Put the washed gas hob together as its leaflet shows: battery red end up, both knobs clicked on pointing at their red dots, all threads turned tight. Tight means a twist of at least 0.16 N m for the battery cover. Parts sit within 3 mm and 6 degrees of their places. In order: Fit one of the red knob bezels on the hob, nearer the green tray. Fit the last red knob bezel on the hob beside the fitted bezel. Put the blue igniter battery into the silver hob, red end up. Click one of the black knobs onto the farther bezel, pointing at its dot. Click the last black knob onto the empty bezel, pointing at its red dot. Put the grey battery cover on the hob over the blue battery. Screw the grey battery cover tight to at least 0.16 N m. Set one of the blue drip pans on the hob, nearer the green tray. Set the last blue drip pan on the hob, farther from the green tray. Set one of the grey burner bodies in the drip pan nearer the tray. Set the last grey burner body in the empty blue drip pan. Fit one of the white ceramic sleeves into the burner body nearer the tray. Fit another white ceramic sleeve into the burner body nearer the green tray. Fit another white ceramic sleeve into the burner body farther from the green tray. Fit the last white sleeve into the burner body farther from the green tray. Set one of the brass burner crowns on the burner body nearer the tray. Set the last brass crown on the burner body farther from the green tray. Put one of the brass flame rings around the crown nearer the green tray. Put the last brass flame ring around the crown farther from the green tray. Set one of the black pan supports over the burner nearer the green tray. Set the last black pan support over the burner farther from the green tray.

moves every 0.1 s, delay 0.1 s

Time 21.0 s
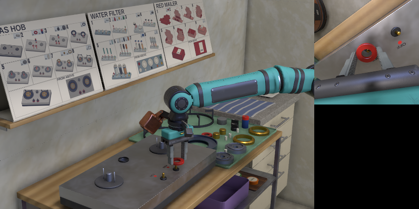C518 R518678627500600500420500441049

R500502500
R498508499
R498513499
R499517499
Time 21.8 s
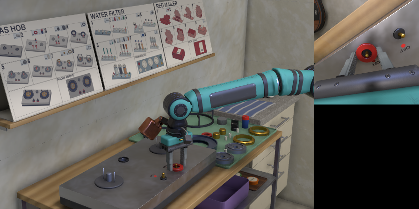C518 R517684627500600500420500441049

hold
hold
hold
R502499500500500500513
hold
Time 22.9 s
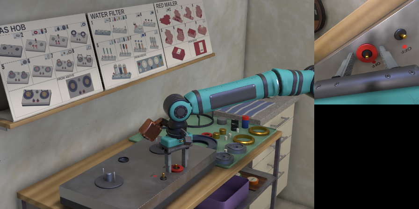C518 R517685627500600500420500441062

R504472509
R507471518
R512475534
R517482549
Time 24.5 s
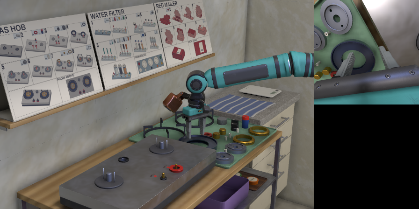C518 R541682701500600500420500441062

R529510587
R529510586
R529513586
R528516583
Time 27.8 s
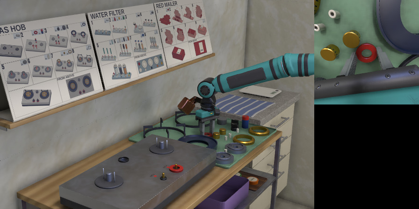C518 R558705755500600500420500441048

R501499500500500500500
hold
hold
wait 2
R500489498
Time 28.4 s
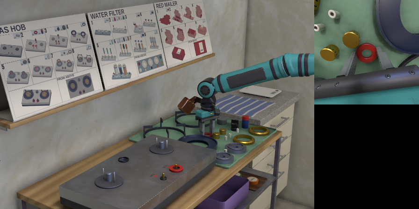C518 R558705755500600500420500441048

R499479496
R496466487
R493459476
R486457459
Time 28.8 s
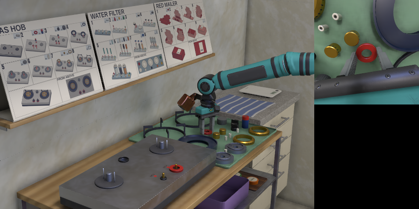C518 R558699753500600500420500441048

R481460443500499500500
R476466430
R473473422
R471481417499499500500
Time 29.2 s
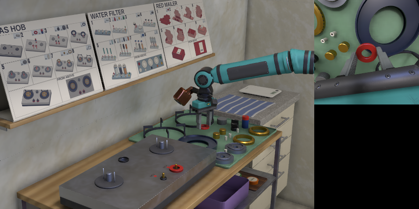C518 R552687737500600501420500440048

R470486415
R470489414499499500500
R470490414499499500500
R470490413499498500500
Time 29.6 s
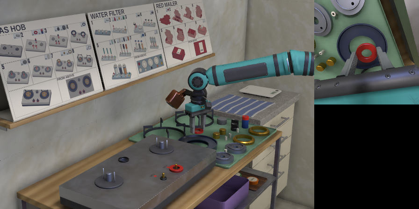C518 R542683711500600501421501439048

R470491413
R470491414
R470491414499499501500
R470491414499499501500
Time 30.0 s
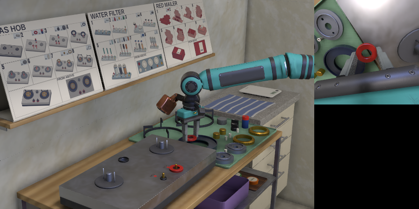C518 R533680685500600501422501438048

R470491413
R470491413499498500500
R470491414
R470491414
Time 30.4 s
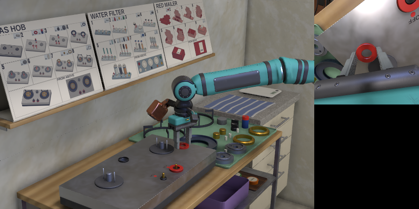C518 R523677658500600501422500437048

R470491414
R471492415500499500500
R472493417
R474497425
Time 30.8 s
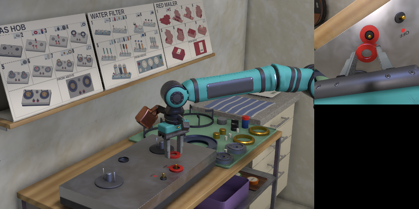C518 R514675632500600501423501436048

R478501435499499501500
R483506451
R489509466
R494508481
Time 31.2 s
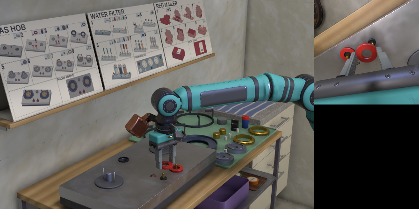C518 R507676613500600501424500435048

hold
R500501496
hold
hold
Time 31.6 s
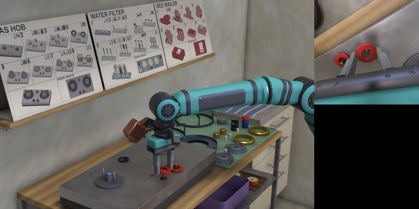C518 R505678609500600500424500435048

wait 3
R502498501
R502497501
hold
hold
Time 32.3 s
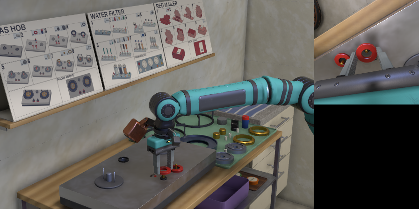C518 R506678609500600500424500435048

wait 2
R501503501
R501509501
R501515501
R501517501
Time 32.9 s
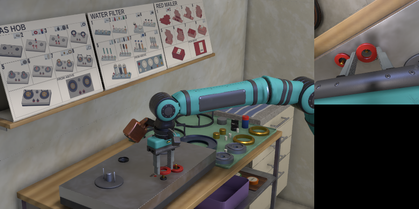C518 R505679609500600500424500435048

R501516501
R501512500
hold
hold
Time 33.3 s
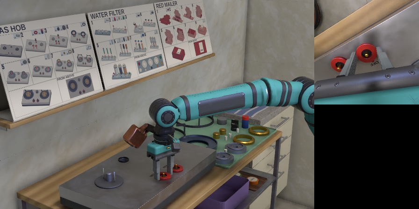C518 R505684609500600500424500435048

hold
hold
R502499501500500500512
hold
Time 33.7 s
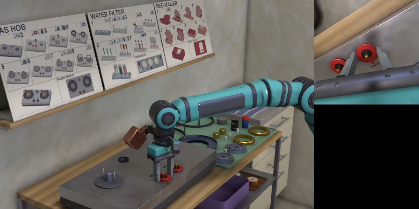C518 R505685609500600500424500435050

hold
R501498500
R501498500
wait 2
R501490501
R502481502
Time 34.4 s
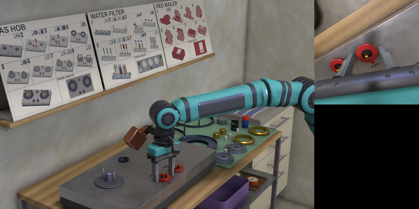C518 R506685609500600500424500435060

R505473507
R511470515
R518473528500499500500
R526478542501498501500
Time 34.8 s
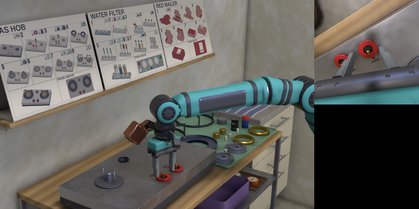C518 R506679611500600500424500435060

R534487556501496501500
R540493566502495502500
R544499572502495502500
R546502575502494502500
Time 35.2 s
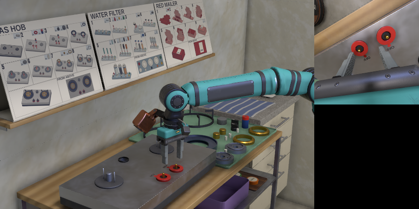C518 R515675625499600501426500433060

R546504575503494502500
R546504575503493502500
R546504576503493502500
R547504576503493502500
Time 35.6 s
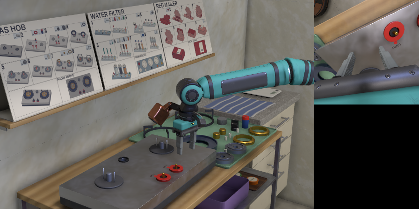C518 R528676648496600503430500428060

R547504576503493503500
R547504576503493503500
R546504576503493503500
R546504576503492503500
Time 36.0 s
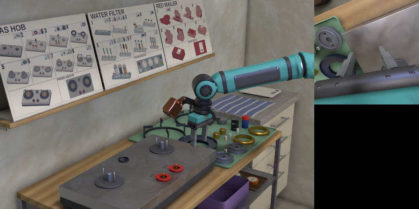C518 R542678671494600505436500423060

R546505575503492503500
R546505575503492503500
R546505575503492503500
R546504576502492503500
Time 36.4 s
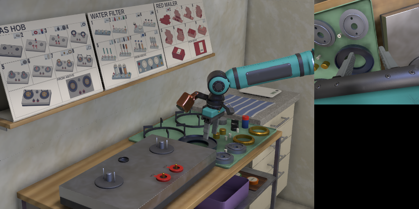C518 R556679694490599507443499418060

R546504576502492503500
R546504576502492503500
R545504576503493503500
R545504576503493503500
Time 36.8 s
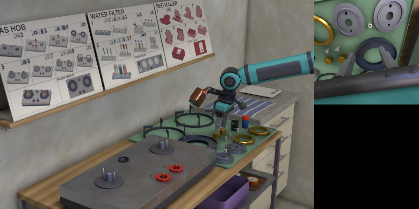C518 R570681717486599507450499413060

R545504575503493503500
R545505576502493503500
R546505575502494503500
R546505576502494502500
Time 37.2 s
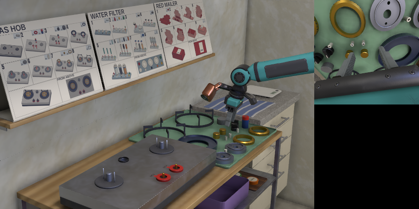C518 R585683743481598508458499409060

R545504575502494502500
R544504574502495502500
R540504568502496502500
R536504560502497501500
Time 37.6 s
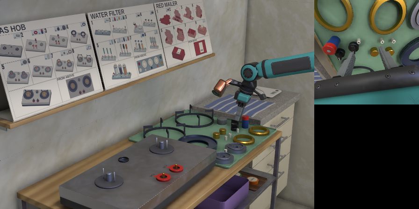C518 R597685763479597508463499407060

R529503548501497501500
R523502537
R514500523
R508499512
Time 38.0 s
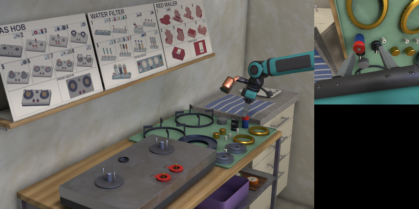C518 R607686780477597508466499406060

hold
R501499501
hold
hold
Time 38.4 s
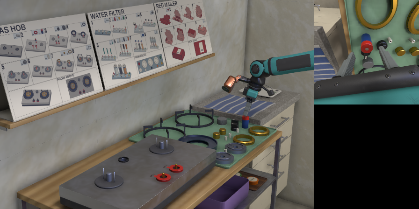C518 R608686783477597508466500406060

hold
hold
R500499498
R499499498
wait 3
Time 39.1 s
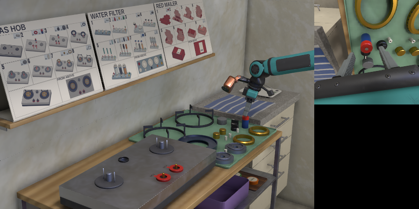C518 R608686783477597508466500406060

R501506499500500500485
R501512499
R501516499
R501516499
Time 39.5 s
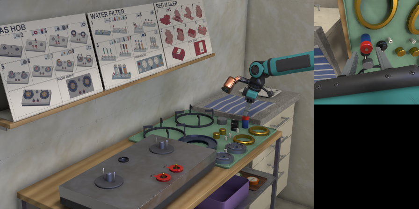C518 R608689783477597508466500406045

R501511499
hold
R500501499
hold
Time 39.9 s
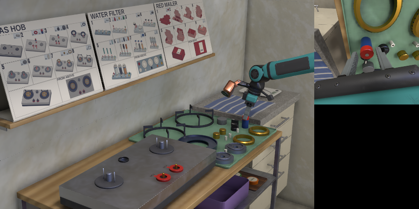C518 R608692783477597508466500406045

hold
R500499499501500500460
R501499499501500500460
R501499499500500500460
R501499499500500500490
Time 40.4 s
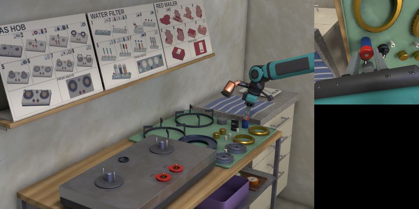C518 R608692783477597508466500406031

R500499499500500500490
R500499499500500500490
hold
hold
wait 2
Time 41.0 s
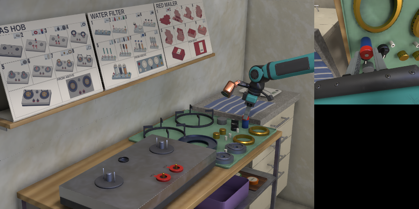C518 R608692782477597508466500406031

R500491498
R498483497500499500500
R493474492500497501500
R487469487501495501500
R477468478501492501500
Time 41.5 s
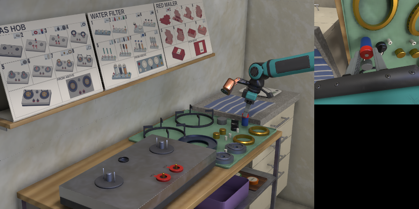C518 R607688781477597508468500405031

R468469469501489501500
R457472458500487501500
R449476450500485501500
R443480443499485501500
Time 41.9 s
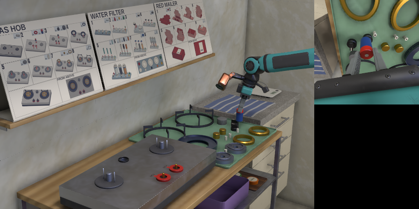C518 R597679772475597506478501402031

R440483439499485500500
R438484436499485499500
R437485436499485498500
R436485436499485499500
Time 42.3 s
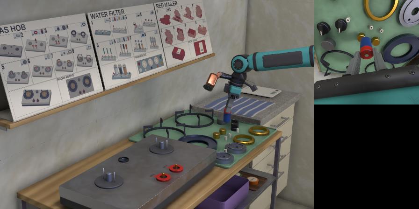C518 R579674754476597502494501400031

R435486437499485500500
R435486437499484501500
R434486438499483501500
R434485438499482502500
